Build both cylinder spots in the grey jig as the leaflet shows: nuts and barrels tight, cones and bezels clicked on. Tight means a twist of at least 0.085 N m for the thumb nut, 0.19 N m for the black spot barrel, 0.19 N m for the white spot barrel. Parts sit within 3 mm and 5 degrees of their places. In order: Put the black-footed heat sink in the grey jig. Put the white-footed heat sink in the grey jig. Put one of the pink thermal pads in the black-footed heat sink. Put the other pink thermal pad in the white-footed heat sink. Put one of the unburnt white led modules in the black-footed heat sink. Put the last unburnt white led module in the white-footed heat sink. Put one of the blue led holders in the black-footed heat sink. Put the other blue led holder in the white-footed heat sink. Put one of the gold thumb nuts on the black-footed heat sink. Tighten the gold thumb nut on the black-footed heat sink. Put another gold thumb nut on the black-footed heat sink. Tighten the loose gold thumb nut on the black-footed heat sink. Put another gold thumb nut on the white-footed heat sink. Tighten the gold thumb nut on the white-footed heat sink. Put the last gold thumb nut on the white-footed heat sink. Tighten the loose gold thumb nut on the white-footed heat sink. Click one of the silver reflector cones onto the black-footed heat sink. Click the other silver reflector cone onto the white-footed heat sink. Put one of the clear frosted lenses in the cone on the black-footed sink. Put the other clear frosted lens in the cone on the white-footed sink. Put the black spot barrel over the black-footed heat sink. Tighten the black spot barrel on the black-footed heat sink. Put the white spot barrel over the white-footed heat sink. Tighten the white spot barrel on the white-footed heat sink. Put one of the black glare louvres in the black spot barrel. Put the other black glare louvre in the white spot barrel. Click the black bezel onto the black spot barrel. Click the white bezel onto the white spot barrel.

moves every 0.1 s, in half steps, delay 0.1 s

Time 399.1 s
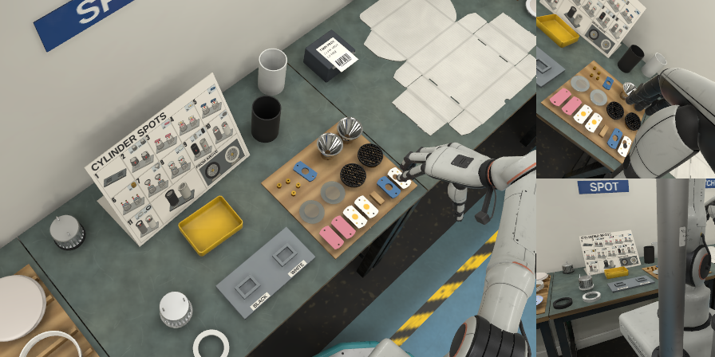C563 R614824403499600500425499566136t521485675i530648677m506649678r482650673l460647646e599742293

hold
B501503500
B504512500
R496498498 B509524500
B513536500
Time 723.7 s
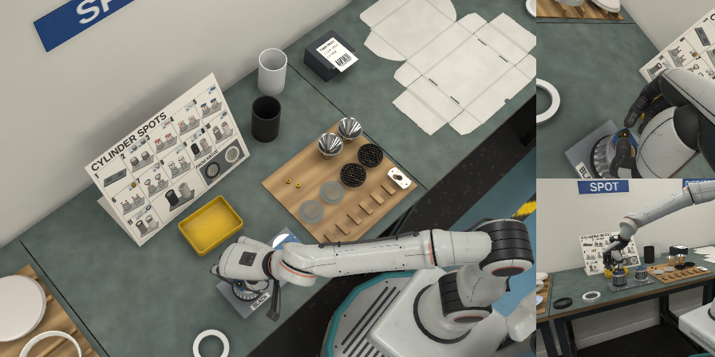C563 R499869359501600500406501534008t524546654i525588656m509561605r486557594l470555584e632778352

R500496504497456501500
R501498503497458501500
R501498503497458501500
R499500502499460502500
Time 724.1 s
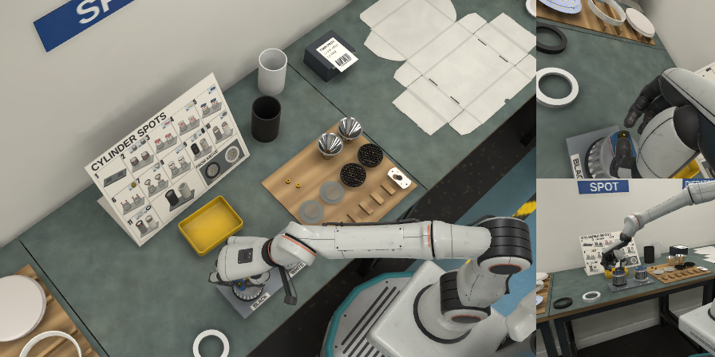C563 R499869359501600500400501501008t524546654i525588656m509561605r486557594l470555584e631778353

R499504502499468502500
R502506501499478502500
R502504501497490501500
R502500501
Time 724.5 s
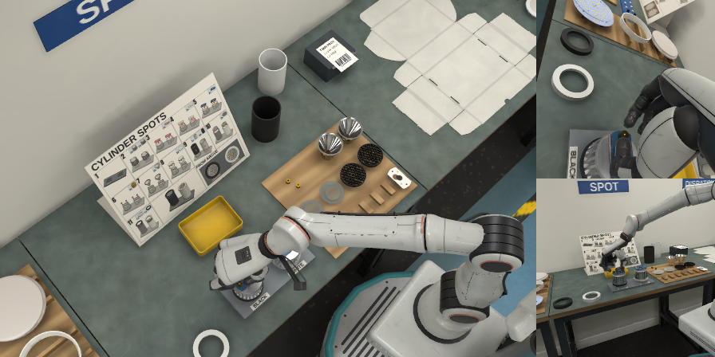C563 R499870359500600501403500476008t524546654i525588656m509561605r486557594l470555584e628779354

hold
Rt500505500i500495500
hold
Ri500495500
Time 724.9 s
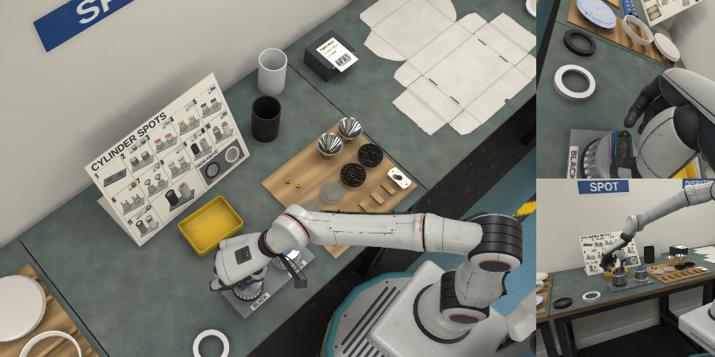C563 R499870359500600500403500475006t524547654i525587657m509561605r486557594l470555584e628779354

Rt500498500i500495500
Ri501495500
Ri501495500
Rt501503499i501497498
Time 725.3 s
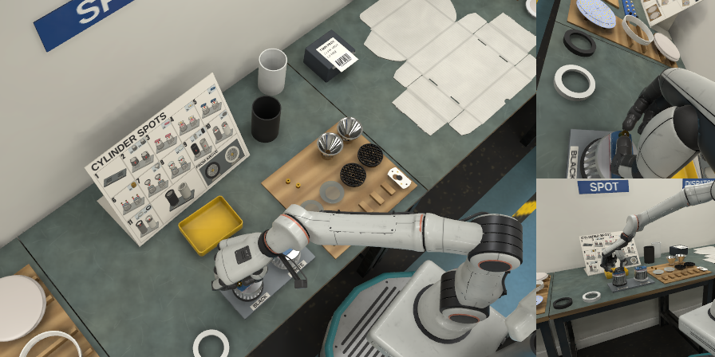C563 R499870359500600500403500475002t524548654i526581657m509561605r486557594l470555584e628779354

Rt501509496i501493495m500500497r500500496l500501497
Rt502513494i502489493m500500495l501501496
R504498502t501509497i501492496r500500496
Rt501508498m500500495r500500496l501501496
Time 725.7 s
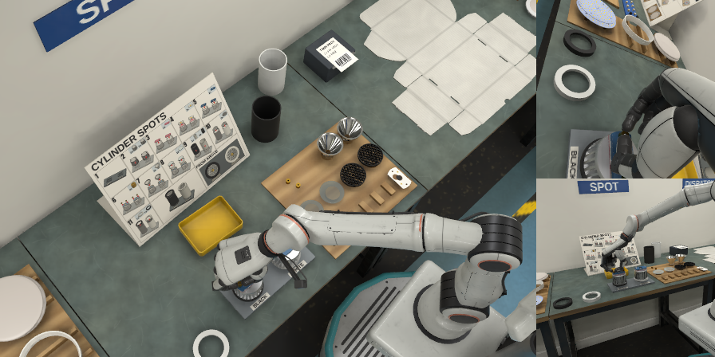C563 R499870359500600500403500475000t524550653i526579656m509562602r486557591l470556581e628779354

Rt501505498i501494497m500500496r500500496
Rm500500496r499501496l500501497
Rt501507497i502492496m500500496r499501496l500501497
Rt500505498i501494497m500500496r500501496l500501497
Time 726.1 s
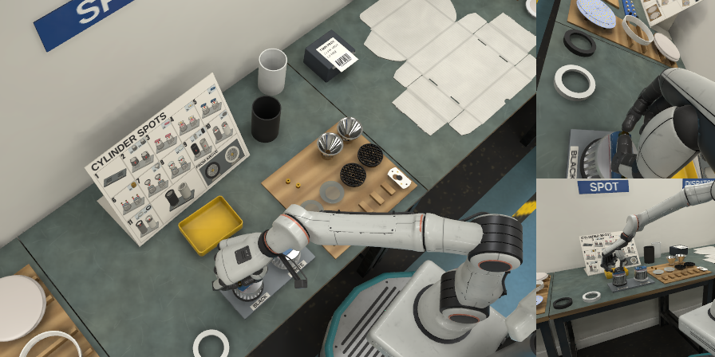C563 R499870359500600500403500475000t524551654i526579656m509562597r486557586l470557577e628779354

R504500502500510500500m500500496r500501496l500501497
R504500502500528500500t501506498i501493497m500501496l500501497
R504500502500540500500t501508497i501492496r499502498
R505500503500544500500t502510496i502490494m500502498
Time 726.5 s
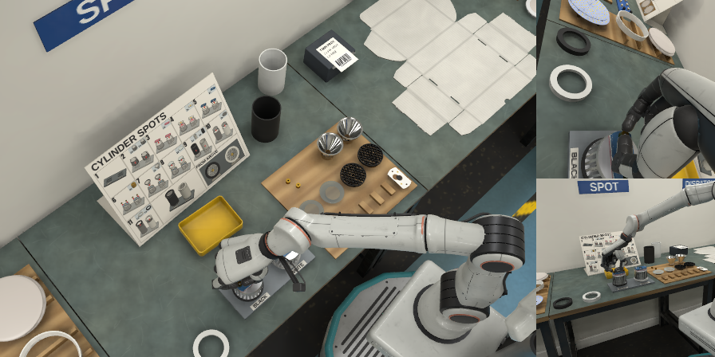C563 R499870359500600500401500485000t524551654i526579656m509562591r486559581l469559573e629779354

R506500501502544501500t502511495i502488493r499502499
R504500500502542501500t503512494i502487493
R502500501502538501500t504513494i503487493
R502500501502522501500r500501499
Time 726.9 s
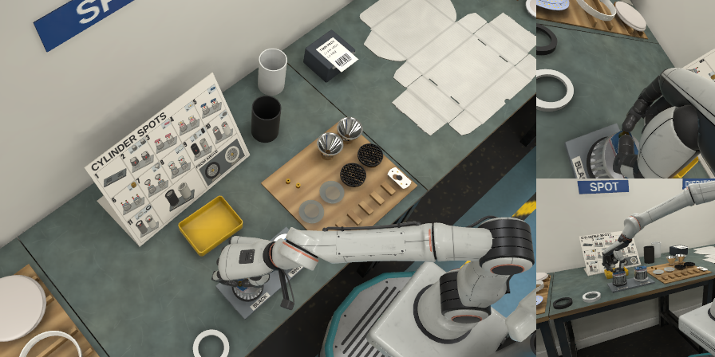C563 R499870359500600500402500518000t522551654i526579656m509564589r485560580l469559572e632778352

hold
R504500502500500500500
Rt504511495i501489494
Rt504513494i501487493
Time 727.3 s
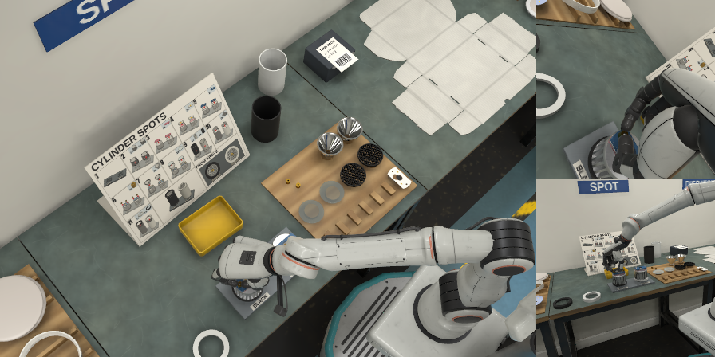C563 R499870360500600500404500527000t523552654i528579656m509564589r486561579l469559572e632778352

R503500499500506500500
R504500500500526500500
R504500500500544500500
R504500500500554500500
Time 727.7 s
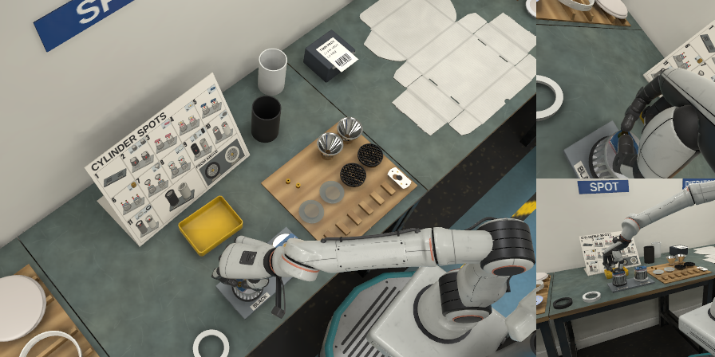C563 R499870359500600500406500535000t522552654i528579656m509564589r486561579l469559572e632778352

R504500500500564500500
R503500499502552501500
R502500501503526499500
R502500501t508513494
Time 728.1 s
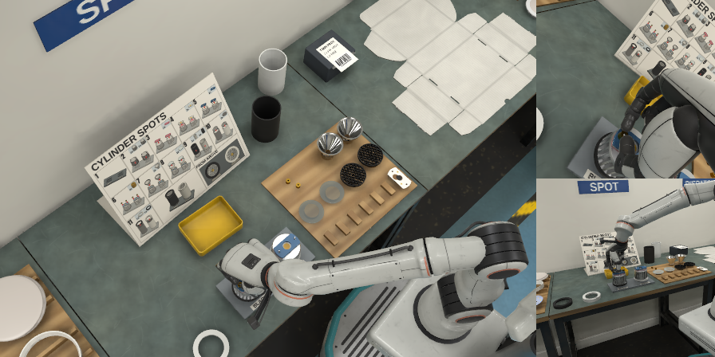C563 R500870359499600500428499570000t520552654i528579656m509564589r486561579l469559572e628779350

hold
hold
R503500499500530500500
R503502499500558500500t509514493
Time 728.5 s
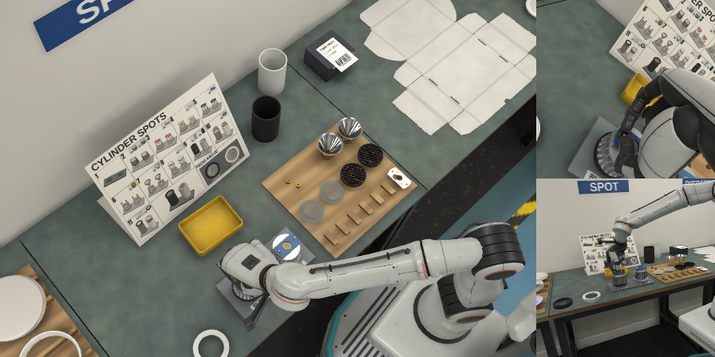C563 R500870360500600500430499572000t520552654i528579656m509564589r486561579l469559572e626779350

R502502496500568500500
R502502496501566498500i500489495
R502502496501540498500
R501502498501514498500
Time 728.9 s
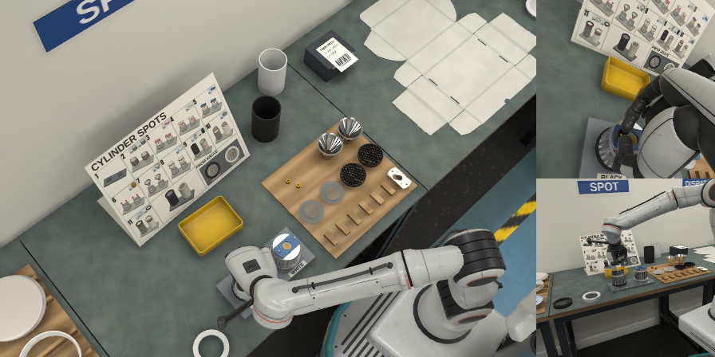C563 R500870359499600500470500595000t523551654i527577655m509564589r486561579l469559572e615782347

hold
Rt503515493i502488495
Rt502511495i502491496
Rt501504498i501497498
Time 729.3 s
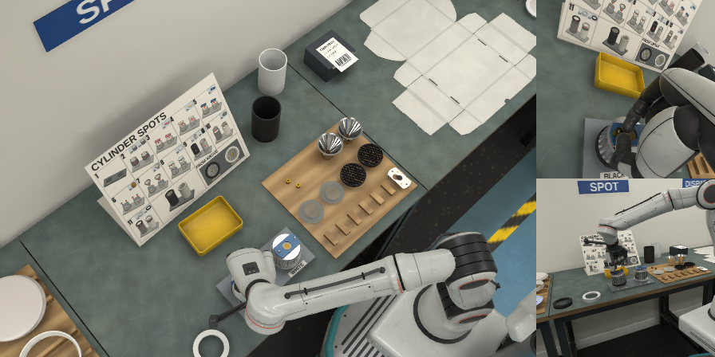C563 R500870359499600501476499597000t526552654i526577656m509564589r486561579l469559572e613783346

Rt500499500i500501500
Rt500498500i500502500
Rt500497500i499502500
Rt500497500i499503500
Rt500494501i499507500m500499502r500499502l500499502
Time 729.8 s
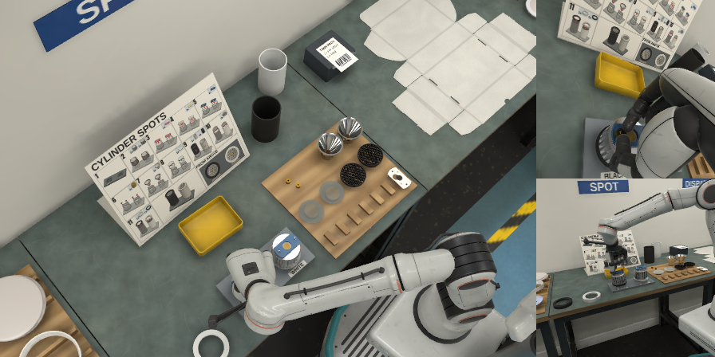C563 R500870359500600501476499597000t526550654i526579656m509564589r486561579l469559572e613783346

Rt499495500i499508500m500499508
R502498501t499498500i499507500m500497511r500497508l501497507
Ri500503500m500498510r500498505l501498505
Rt499501500i500500501m500500503r500496506l502497505
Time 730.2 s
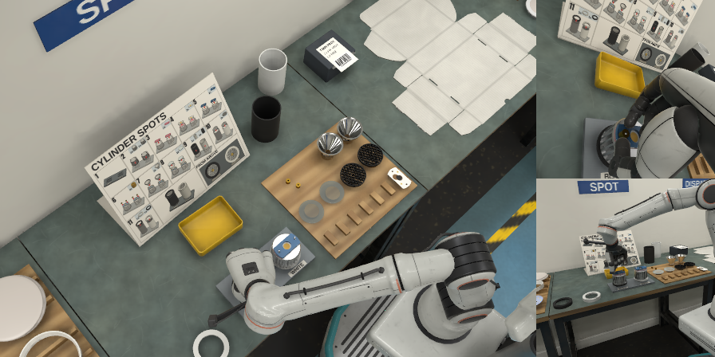C563 R500870359500600500476499597008t525545655i525588656m509561599r486558585l469556577e613783346

Ri500498500m500500503r500498505l501498504
Rm500500503
Rr500500503l500500502
Rm500501503r500501502l501501502
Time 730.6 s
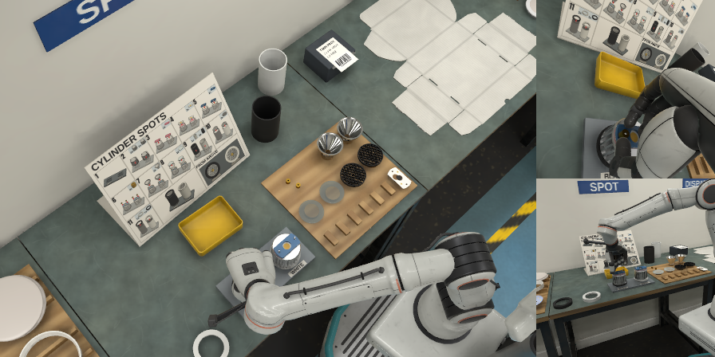C563 R500870359500600500476499597007t525546655i525587657m509561603r486556591l470554582e613783346

R502498501500498500500r500501502
R502494501498484499500r500501502l500501502
R501490503498472499500
R503490504500470500500
R504496502500472500500
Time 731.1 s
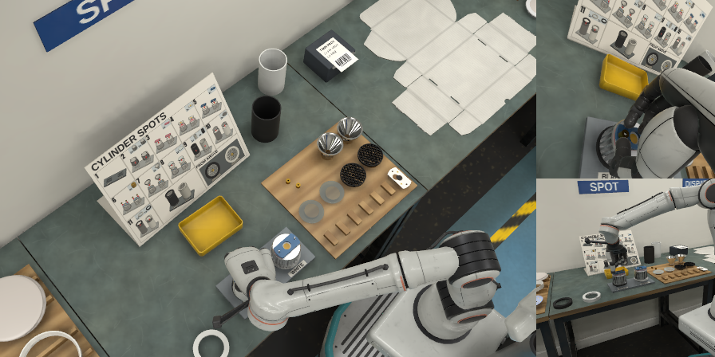C563 R500869359500600500465500594007t525546655i525587657m509562605r486557594l470555585e616782347

R502502501499472502500
R502506501499476502500
R502502501499486502500
hold
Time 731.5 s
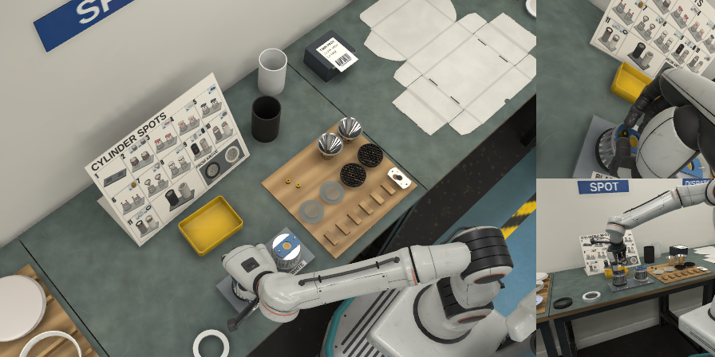C563 R500870359501600500446500584007t525546655i525587657m509562605r486557594l469555585e621780349

hold
Rt500502500i500497500
Rt500505500i501495500
Ri501495500
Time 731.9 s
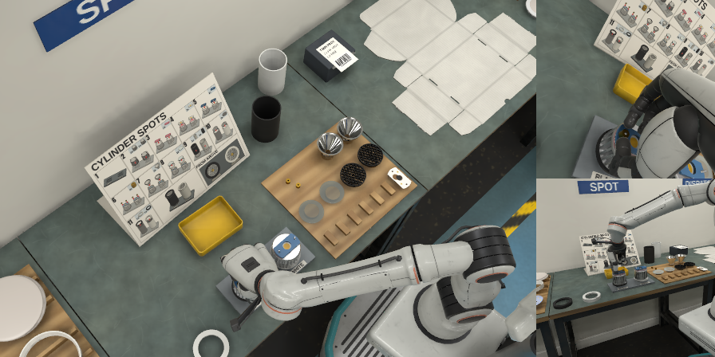C563 R500870359500600500445500583005t525547655i525586657m509562605r486557594l469555585e622780349

Rt500504500i501495500
Rt500503500i500495500
Rt500503500i499500500
R502500501t501503498i501496497m500500498r500500498l501500499
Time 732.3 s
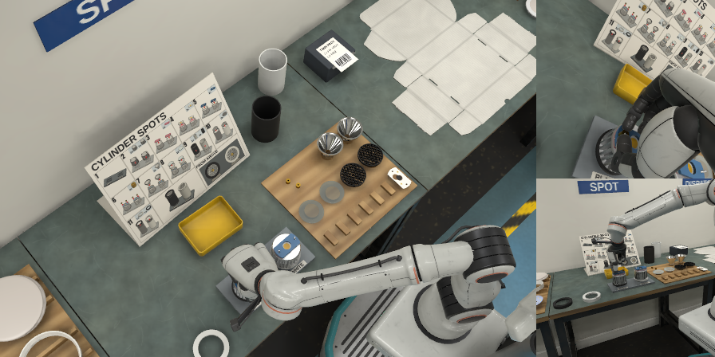C563 R500870359500600500445500583000t525551655i526581657m509562605r486557594l469555585e622780349

Rt501508495i502490494m500500495r500500496l501501496
Rt502512493i503485492r500500496
Rt501512494i502487493m500500495r500500496l501501496
Rt501514493i502486493m500500495r500500496l501501496
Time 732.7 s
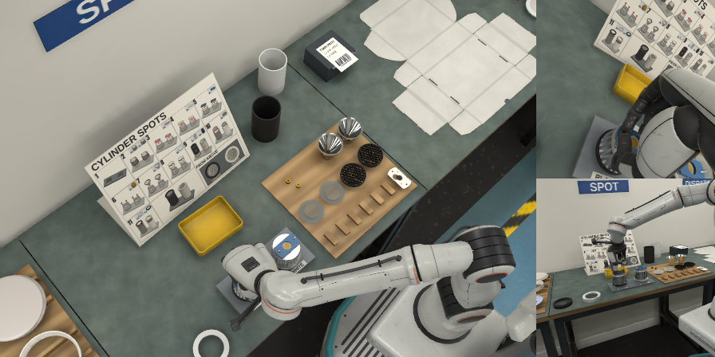C563 R500870359500600500445500583000t525552654i526580656m509562601r486557590l470556581e622780349

Ri503486493r500500496
Rm500500496r500501496l500501497
R502498501500504500500m500500496r500501496l500501497
R502500501500528500500
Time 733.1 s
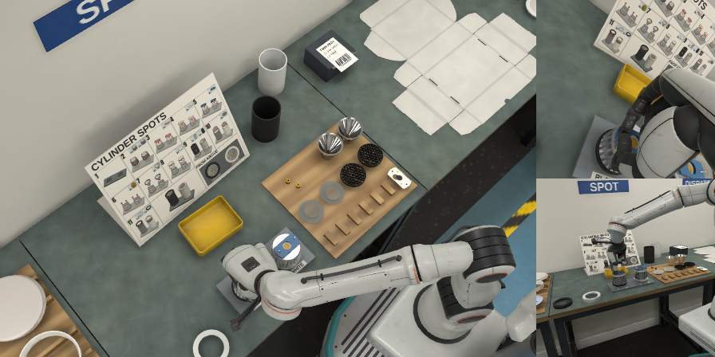C563 R500870359500600500445500584000t525552654i527580656m509562595r486558585l470558576e622780349

R503500499502554501500m500501496r500501496l500501497
R504500497501566498500
R504500497501564498500
R503502499501540498500t505514493m500501498r499502499l500501499
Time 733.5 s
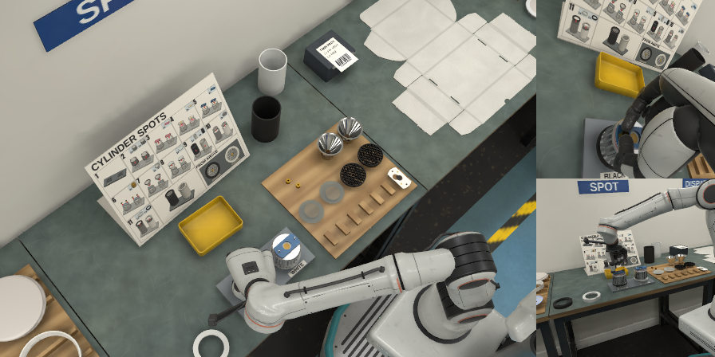C563 R500870359499600500482500598000t521552654i527580657m510563590r486559581l469559573e613783346

hold
hold
R504500500498530499500
R503500499500560500500
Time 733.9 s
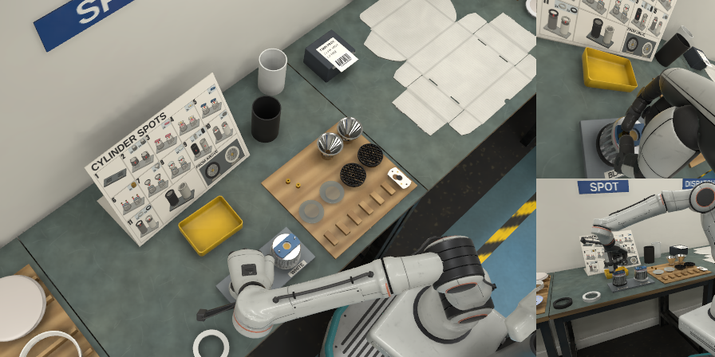C563 R500870359500600500496500600000t521552654i527580657m510564589r486560580l469560572e607785345

R501502498501568498500
R501502498501564498500t505511495i501490495r500501499
R501502498498540499500t502504498i500497498
R501502498498516499500t500499500i500501500r500499500
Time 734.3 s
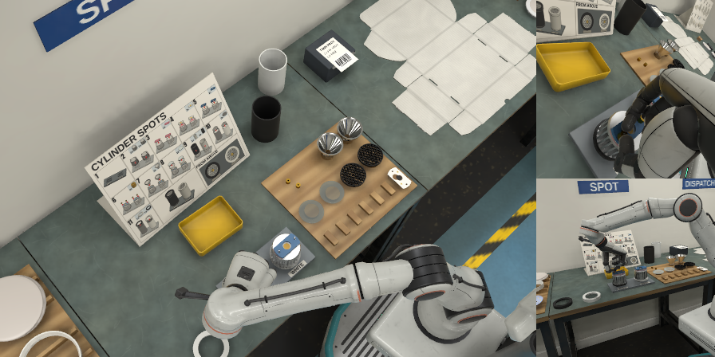C563 R500870358499600501542500591000t521552654i527579656m510564589r486560580l469560572e594792343

Rt500498500i500502500r500499500
Rt500497500i500503500
Rt500497500
Rt500495500i499506501m500499503r500500502l500499502
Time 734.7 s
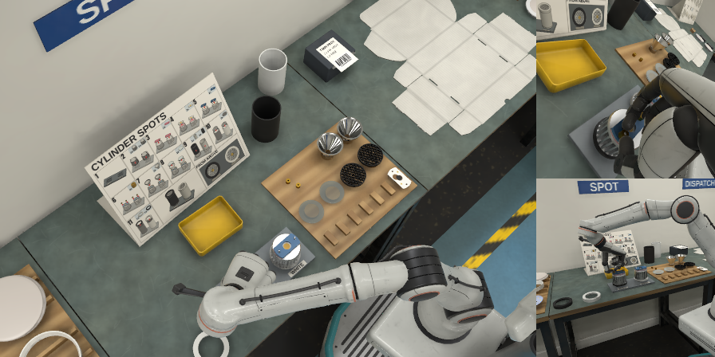C563 R500870358500600500545500590002t521550654i527582656m510564589r486560580l469560572e591794343

Rt502497500i498506501m500499508r500499505
Rt503498501m500497510l500498505
Ri499501500m499499510r500498509l501497508
Rm499500508
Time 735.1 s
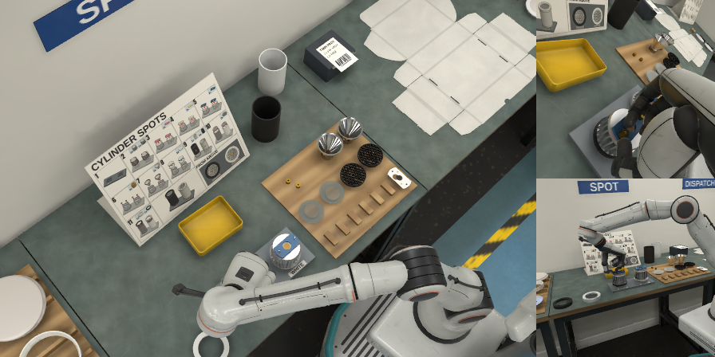C563 R500870358500600500545500590007t523546655i525588657m509561598r486558585l469558577e591794343

Rt501500500i500499500m500500503r500499506l500501504
Rm500501503r500500503l501500502
Rr500500503l501500502
Rl501498502
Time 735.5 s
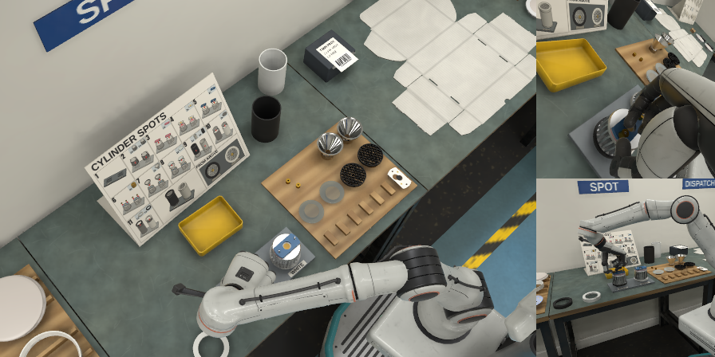C563 R500870358500600500545500590007t524546655i525587657m509562604r486557593l469557583e591794343

R504496502m500500501l500499501
R504486502500498500500
R504474506t500497500i499502500
R511470525500494500500i499503500
R522474548500490500500
